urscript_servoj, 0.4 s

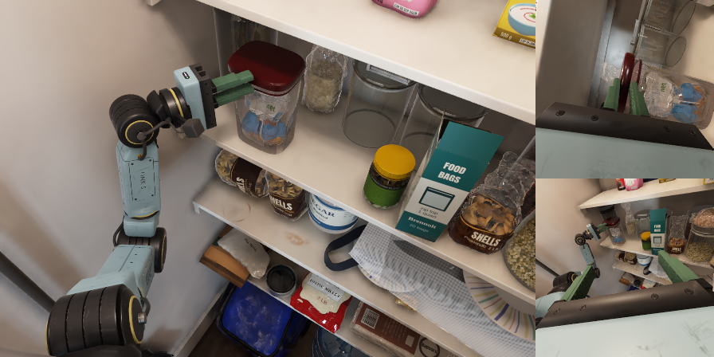R joints 80 -10 -1 109 -105 110 11, 351 9 357, 12 95 -29, 99 -15 -5, 110. L joints 2 41 76 128 -115 78 -97, 289 609 207, 96 27 1, 1 0 -100, 17. Torso joints 526. Camera 195 28 687, 14 59 -79, 98 -22 1
servoj([1.3907, -0.1736, -0.0179, 1.8937, -1.8292, 1.9192, 0.2001]) # right
rq_move(0) # right
servoj([0.0294, 0.7187, 1.3204, 2.2309, -2.0079, 1.3537, -1.6899]) # left
rq_move(215) # left
set_torso([0.526])

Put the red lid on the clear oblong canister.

servoj([0.0230, 0.7072, 1.3247, 2.2161, -2.0105, 1.3419, -1.7209]) # left
rq_move(224) # left
